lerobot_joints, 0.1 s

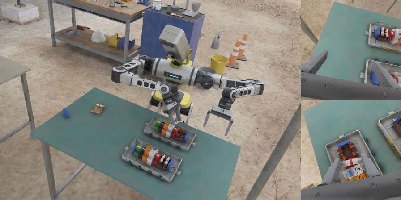R joints 98 15 -89 108 -98 59 29, 384 119 126, 20 53 -82, 94 -35 -1, 50. L joints 9 98 7 127 85 -64 -146, 431 338 186, 64 -9 -77, -14 -99 0, 110. Torso joints 353. Base. Camera 1557 237 1067, -79 -20 -58, -32 94 12
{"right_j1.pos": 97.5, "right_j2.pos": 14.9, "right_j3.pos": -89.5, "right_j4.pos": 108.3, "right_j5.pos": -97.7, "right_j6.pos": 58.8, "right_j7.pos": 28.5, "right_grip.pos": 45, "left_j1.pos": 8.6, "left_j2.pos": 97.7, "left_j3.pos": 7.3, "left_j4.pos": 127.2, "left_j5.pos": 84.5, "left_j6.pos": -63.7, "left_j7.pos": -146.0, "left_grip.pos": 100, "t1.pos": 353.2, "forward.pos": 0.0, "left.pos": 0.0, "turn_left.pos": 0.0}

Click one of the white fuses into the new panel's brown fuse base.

{"right_j1.pos": 94.2, "right_j2.pos": 10.5, "right_j3.pos": -89.5, "right_j4.pos": 102.0, "right_j5.pos": -95.0, "right_j6.pos": 56.5, "right_j7.pos": 17.1, "right_grip.pos": 36, "left_j1.pos": 8.4, "left_j2.pos": 97.9, "left_j3.pos": 7.4, "left_j4.pos": 127.3, "left_j5.pos": 84.6, "left_j6.pos": -63.5, "left_j7.pos": -145.9, "left_grip.pos": 100, "t1.pos": 353.2, "forward.pos": 0.0, "left.pos": 0.1, "turn_left.pos": 0.0}
